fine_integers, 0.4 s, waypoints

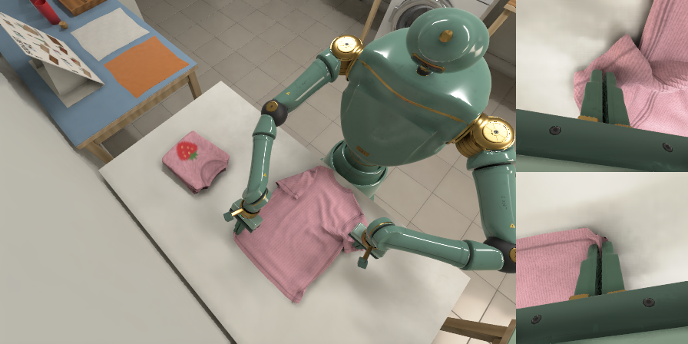R 738 -135 20, 50 0 -86, 0 -100 0, 3. L 475 208 24, 1 -1 -100, 0 -100 1, 2. Base. Camera 807 65 948, -28 -31 -91, -70 71 -2
73789,-13467,2045,-30319,12,-8194,308,47450,20775,2371,31267,-31,123,249,0,0,0

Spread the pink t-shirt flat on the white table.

73804,-13479,2030,-30313,13,-8193,146,47441,20700,2196,31269,-35,121,949,-12,3,0
